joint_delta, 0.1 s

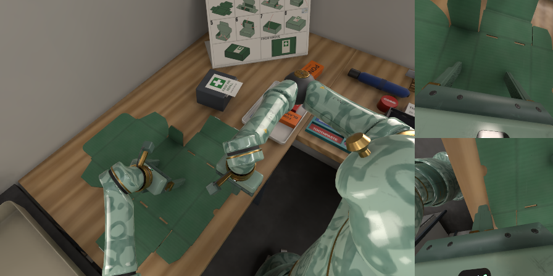R joints 91 28 -81 125 -139 122 -36, 385 -73 44, 0 0 -100, 100 0 0, 0. L joints 73 17 -56 75 -123 89 -72, 589 -7 18, 0 -64 -77, -100 1 0, 96. Torso joints 228. Base. Camera 261 198 724, 36 -44 -82, -80 -60 -2

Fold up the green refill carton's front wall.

R475501491487492485494500 L492490492487493491498500 T499 B500500500
